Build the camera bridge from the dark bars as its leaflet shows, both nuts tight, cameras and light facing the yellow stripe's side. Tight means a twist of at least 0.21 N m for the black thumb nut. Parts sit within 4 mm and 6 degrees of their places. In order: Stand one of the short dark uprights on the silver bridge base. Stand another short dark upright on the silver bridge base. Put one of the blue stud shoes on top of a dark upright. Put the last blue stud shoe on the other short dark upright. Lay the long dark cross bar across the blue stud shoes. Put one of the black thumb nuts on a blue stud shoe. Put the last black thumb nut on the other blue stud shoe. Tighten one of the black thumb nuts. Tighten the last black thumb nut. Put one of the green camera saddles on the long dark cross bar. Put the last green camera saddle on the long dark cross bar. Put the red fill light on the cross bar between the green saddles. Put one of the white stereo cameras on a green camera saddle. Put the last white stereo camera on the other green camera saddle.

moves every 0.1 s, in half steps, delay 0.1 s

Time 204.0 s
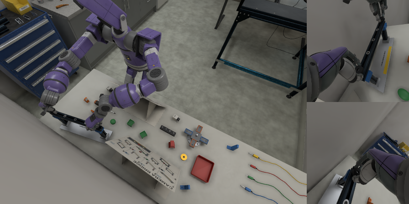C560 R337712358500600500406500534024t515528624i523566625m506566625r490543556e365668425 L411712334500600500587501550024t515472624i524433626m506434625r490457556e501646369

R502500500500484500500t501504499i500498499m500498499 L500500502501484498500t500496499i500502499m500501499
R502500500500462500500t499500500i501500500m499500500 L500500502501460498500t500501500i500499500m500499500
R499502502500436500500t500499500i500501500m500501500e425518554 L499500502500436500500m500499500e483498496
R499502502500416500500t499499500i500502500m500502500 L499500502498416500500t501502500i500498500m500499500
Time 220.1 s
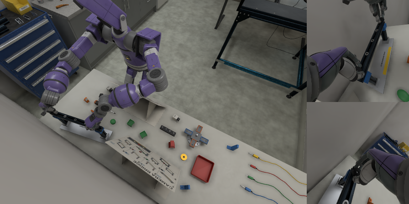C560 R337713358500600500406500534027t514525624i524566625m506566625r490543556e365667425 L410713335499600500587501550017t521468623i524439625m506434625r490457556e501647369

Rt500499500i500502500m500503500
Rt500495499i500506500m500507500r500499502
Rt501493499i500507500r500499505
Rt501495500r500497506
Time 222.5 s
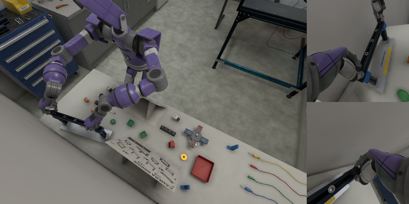C560 R337713358500600499401500489018t509532622i525567625m506563624r490541558e350670436 L410713335499600500587501550016t520468623i524440624m506433625r490457556e501647369

R500500498500554500500t512526490i497485495m499490496r500501498 Lt488486495i499501500m500514495
R498500500500552500500t514523491i497487496m500492497
R498500500502544501500t515521492i497488496m500493497r500501499
R500500500502534501500t515520493m500495498 Lt488487495i500503499m501512495
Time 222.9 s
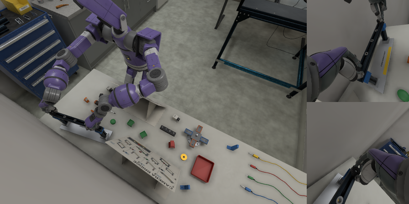C560 R337713358500600500404500529015t511532622i524567625m506559622r490542556e362668427 L410712335499600500587501550016t520467623i524439625m506432626r490457556e501647369

Rt513518494i497489497m500501501 Lt489489495i500503499
Rm500502501r500501500
Rt514518494 Lt489490496i499502500m500512496
Rt514517494i498489497m500498499 Lt489489496m499515495
Rt510512497i499492498m500498499 Lt488487495i499503499m499516494
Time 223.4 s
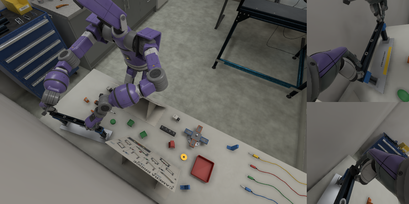C560 R338713358500600500406500533016t511532623i524567625m506559622r490543556e365667425 L410712335499600500586501550016t520467623i524439625m507432626r490457556e501647369

Rt503504499i500498499m500499500 Lm499515494
Rt500499500i500501500m500502501 Lt489488496m500513495
Rt500499500i500502500m500503501 Lt489489496
Rt501499500i500502500m500504500 Li500502500m500515494
R501500498500500500500t502499500i500503500m500504500
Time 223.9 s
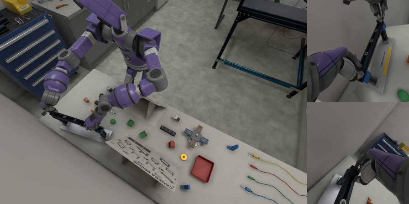C560 R337713358500600500406500534021t509529623i524569625m506561623r490543556e365667425 L410712335499600500587501550016t520467623i524440625m506432626r490457556e501647369

R501500498t503493500i500506500m500508500r500499502 Lm500514495
Rt506490501i500506501m500510502r500498506 Lt489489496i500501499m500512496
Rt507489501i500503500r500497507 Lt489490496m500511496
Rt504495501m501505501r500498506 Lt490491497
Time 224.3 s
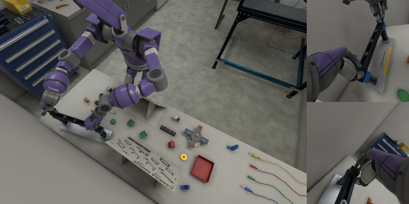C560 R337713358500600500406500534036t513521623i524575625m506570624r490542560e365667425 L410712335499600500587501550016t520467623i524440625m506432626r490457556e501647369

R500500500500496500500t501499501m501503501r500499504 Lt490491496m500514495
R500500500500478500500 Lt489489496m500515494
R500500500500456500500r500500502 Lt489488495i499502500
R500500500500432498500t499501500e422512557
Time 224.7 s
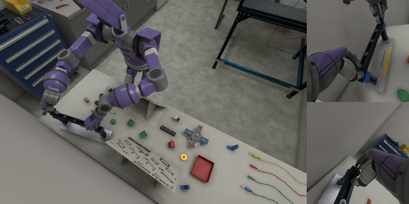C560 R337713358500600500403500523041t516519625i524574625m507574625r490540565e359669429 L410712335499600500587501550016t520467623i524440624m506432626r490457556e501647369

R500502502500418498500
R500502502500410500500 Lm500513495
R502502501500414500500t499504500i500498501m500496500
R502498500500428498500t500509500i500492501m500491500e454500555
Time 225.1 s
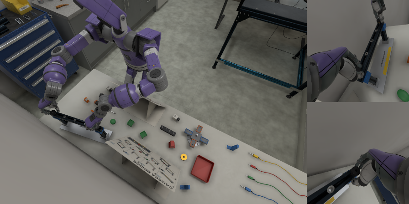C560 R337713358499600500407499463040t515519624i524574625m507575626r490540566e343671443 L410712335499600500587501550016t519467623i524440625m507432626r490457556e501647369

R502500500500448498500t500505500i500494500m500499499 Lt489489496i500501500m500512496
R505500497500472498500t501509498i499497499m500494498r500500499
R504502499500494498500t502521493i498491497m499491496r500500497
R504500499500512500500t504534485i498483494m499483493 Lt490490496i500500499
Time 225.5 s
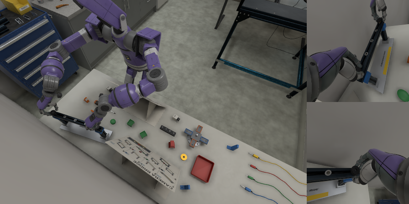C560 R337713358500600500423500436026t515529623i524571626m506569625r490540566e339671448 L410712335500600500587501550016t519468623i524440625m507432626r490457556e501647369

R502498500500528500500t504531486i498480494m500486494r500500497 Lm500511496
R501498498500542500500t504526490i498479494m500490497r500500497 Lt490491497
R501498498500550500500t505524490 Lt490489496i500501500m500514494
R501498498500556500500t508529487i497479494m499488496r500500497 Lt489486495i499503500m499516494
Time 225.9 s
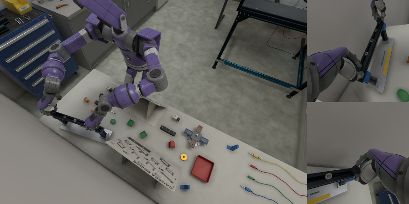C560 R337713358500600500409500460017t511534622i525569625m506563623r490540561e344671443 L410712335500600500587501550017t519468623i524439624m507432626r490457556e501647369

R501498498500556500500t510532484i496479493m500487494r500501497e539490457
R501498498500556500500t511532485i496476493m500489496
R501498498500554502500t513529487i496478493m500491497r500501498 Lt489487495i500501499m501513495
R501500498500556502500t515525490i497481495m500493498r500501498 Lt490489495
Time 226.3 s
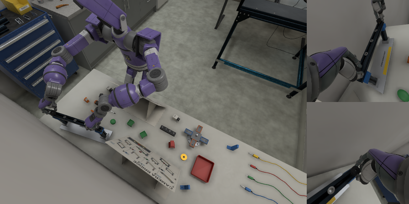C560 R337713358500600499400500494011t507537621i525567625m506559622r490541558e352670434 L410712335500600500587501550015t519467623i523440625m506432626r490457556e501647369

R501500498500554500500t510519493i497484495m500494498 Lt490490496i501500500m501512495
R501500496500546500500t509510497i498487497m500500501r500501498
R501500496500532500500t509505500i498491498m500502502r500501499 Lt490489496i500502500m499517494
R501500496500518500500t510501501i498493499m500504502
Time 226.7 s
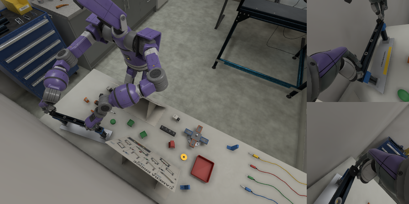C560 R337713358500600500404500529003t506541620i525564625m506554621r490542556e363667426 L410712335499600500586501550016t519466623i525440625m507431626r490457556e501647369

Rt510499502i498495499m500505502 Li499501500m500515495
Rt510498502i498497499r500500501
Rt510497502m500503501r500499502 Lt490491496i500499500m500513495
Rt510496502i499498499m500502501r500499503 Lt491492497m500512496
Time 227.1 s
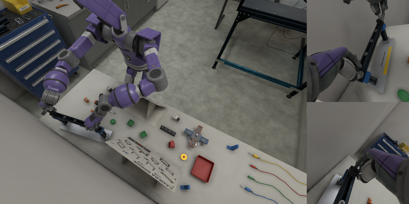C560 R337712359500600500406500534008t506539622i524564625m506559624r490543556e364667425 L410712335499600500586501550016t518466623i524440625m507431626r490457556e501647369

R503502495t509492502i500501500m501505501r500499504
Rt508486502i500506500m501511501r500499505
Rt508482502i500509500m500513501r500498507 Lt491493497i498504498m500513495
Rt509483502i500509500r500499505
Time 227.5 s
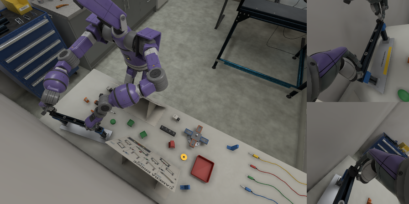C560 R337713358500600500406500533023t509529623i524568625m507567625r490541562e364667425 L410712335499600500587501550016t519467623i524440625m506431626r490457556e501647369

Rt505491501m500506501r500500503 Lt491492497i499504499m500515494
Rt501497500 Lt490488496i499505499m500516494
Rt500501500m500504500 Lt490484494i499506498m499517493
R500500500500496500500m500502500 Lt489484494i499505498
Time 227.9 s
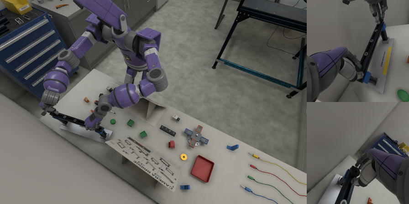C560 R337713358500600500406500534042t516518624i524575625m506574626r490540566e365667425 L410712335499600500587501550015t518468623i523442624m507433625r490457556e501647369

R500500500500478500500t499501500m500499500 Lt489486495i499504499m500513495
R500500500500456500500 Lt490487495i500503499
R500500502500434500500m500499500e426510556 Lt490488496i500503499
R500502502500418500500 Lt490489496i500502499m500512496
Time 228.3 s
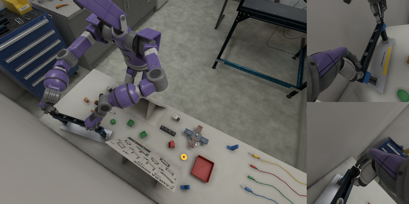C560 R337713358500600499401500511040t515519624i524575625m506574625r490541566e354669432 L410712335499600500587501550015t518467623i523442624m506432625r490457556e501647369

R502502501502410500500
R502502501501414498500t500503500i500497500m500496500 Lt491490496i499501499
R502498500500428498500t500508500i500491500m500491500 Lt491491497m500511496
R502500500500448498500t500503500i500497500m500499499e469498539
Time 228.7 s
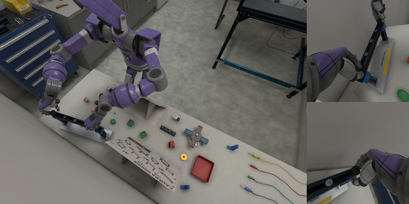C560 R337713359499600500416500446035t515522624i524571625m506573626r490541566e341671446 L410712335500600500587500550016t518468624i523441624m506432626r490457556e501647369

R505500497500472498500t501509498i499497499m500495498r500500499 Lt491490496i500502499m500515494
R507500496500492498500t502522493i498491497m500489495r500500497 Lt490488495i500503499
R503500497500512500500t504535485i498482494m500483493
R504500499500528500500t503530486i499481494m500486494r500500497 Lt490487495
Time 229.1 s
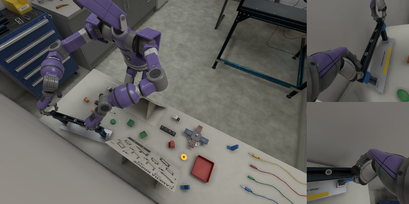C560 R337713359500600500422500437020t516533622i523571625m506564622r490541564e340671448 L410712335500600500587500550016t518468623i523442623m507432626r490457556e501647369

R503498497498542500500t505531486i498476493m500487496r500500497 Lt490486495m499516494
R501498498500550500500i497476493
R501498498500556500500t507531485i496474492m500489497r500501497
R501500498500556500500t509532484i496474491m500490496
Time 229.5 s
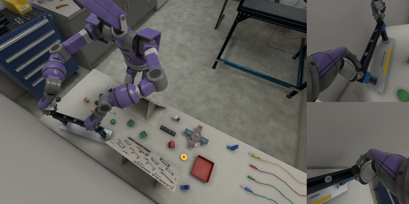C560 R337713359500600500407500464013t511536621i524569625m506558621r490541560e346671441 L410712335500600500587501550015t518467623i523442623m506432626r490457556e501647369

R501500498500556500500t511529486i497475492m499492497r500501497
R501500498500558500500t513524490i497480494m499494498e550486452
R505500495500558500500t513515495i498485496m500499501r500501498 Lt491488495i500501500m501514494
R502500493500554502500t508508498i497490498m500503502r500501498
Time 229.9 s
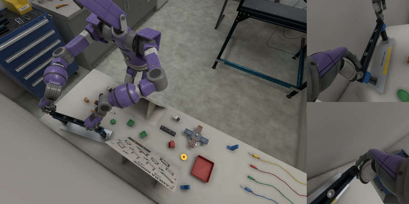C560 R337713359501600500400501510003t508541620i525565625m505553621r490542557e355669432 L410712335499600500587501550015t517467623i523442624m506431626r490457556e501647369

R502500493500544502500t508503500i498493499m500505502
R503500495500534500500t508499501i498496499m500506502r500501499 Lt491490496m500516493
R503502497500518500500t509496502i499497499m501505502 Lt492492497i499503499m499517493
R503502497t508498502i500495500m501501502r500500501 Lt494492497i499504499m498517493
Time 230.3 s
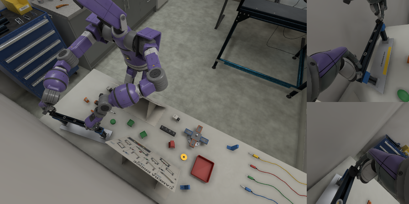C560 R337712358500600500405500532006t508540621i523563625m506558623r490543555e364667426 L410712335499600500587501550013t514465622i523443623m508431626r490457556e501647369

R503502495500502500500t507497502i500497500m500500501r500499502
Rt507496502r500498503
Rt507496502i500499500m500501501r500499504
Rt507495502r500499503 Lt496494498i499500500m499512496
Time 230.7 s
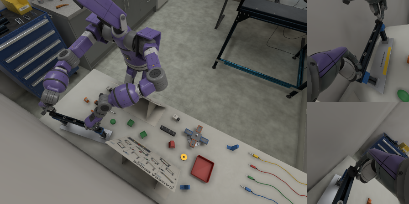C560 R337712359500600500406500533007t508538622i524562625m506559624r490542559e364667425 L410712335499600500587501550011t514465623i523446623m507431626r490457556e501647369

Rt507491502i500503500m500505501r500499503 Lt499498500i500499500m500504499
Rt507485502i500509500m500511500r500499505 Lt500501500m500499500
Rt507481502i500513500m500514500r500499505 Lt500502500i501499500m500499500
Rt506485501i500512500 Lt499503500i500498500m500500499
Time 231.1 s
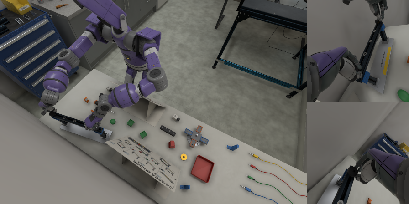C560 R337712358500600500406500533029t513525624i524569625m506569625r490540564e365667425 L410712335499600500587501549015t515466623i523444623m508428626r490457556e501647369

Rt503489500i500508500m500507500r500500502 Lt498503500i500497500m500499499
Ri500502500m501505500 Lt499508500i500490501m499496499r500501502
Rt500497500i500499500m500502500 Lt500513501i501482502m499492500r500502506
Rt499502500 Lt500513501i500480502m499495500r500503506
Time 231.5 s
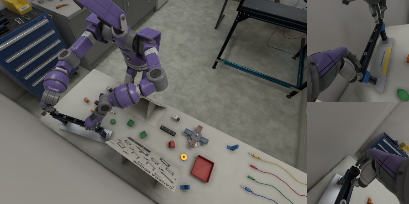C560 R337713358500600500406500533046t516515624i524576625m506576625r490540566e365667425 L411712335500600500587500550026t514472623i523437624m507425625r490457557e501647369

Rm500499500 Lt501507501i500485501m499499500r500502506
Li500497501m500503500r500501505
Li500503500m500503500
hold
